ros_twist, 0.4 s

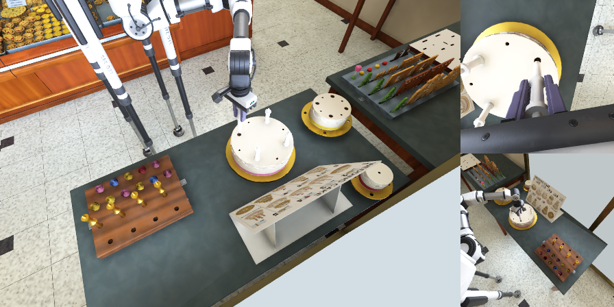R 706 73 204, -1 1 -100, -100 -1 1, 23. Base. Camera 1110 -323 825, -42 35 -84, 68 73 -3

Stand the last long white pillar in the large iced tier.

twist: {linear: {x: -0.003, y: 0.000, z: -0.076}, angular: {x: 0.01, y: -0.01, z: 0.00}}
gripper: {position: 0.013}
cmd_vel: {linear: {x: 0.000, y: 0.000}, angular: {z: 0.000}}
